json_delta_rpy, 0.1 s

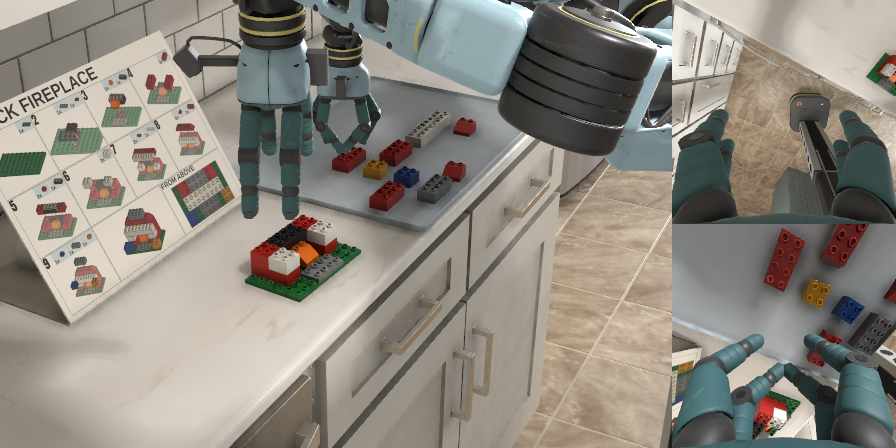R 443 -368 1009, 0 1 -100, -100 0 0, 41, tips 19 -28 131, 19 28 131, -19 5 130, -19 -5 131. L 452 290 1274, 0 0 -100, 0 -100 0, 112, tips 19 66 131, 19 -66 131, -19 -66 131, -19 66 131. Base. Camera 315 1206 1726, 8 -87 -48, -100 -8 -1

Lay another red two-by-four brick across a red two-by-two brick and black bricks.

{"right": {"position": {"x": -0.3, "y": -18.9, "z": -5.9}, "rotation": {"roll": 0.0, "pitch": 0.0, "yaw": -4.5}}}
